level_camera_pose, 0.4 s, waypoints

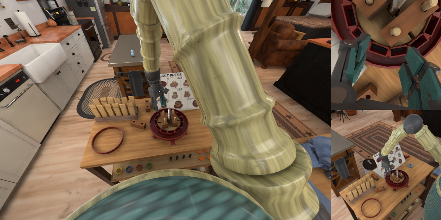R -39 543 555, 14 98 -16, -73 -1 -68, 58. Base. Camera 704, 0 72 69, 100 0 0
R490636389514598484427499432058 B500500500

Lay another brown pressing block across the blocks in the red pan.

R483636396521598497486500401058
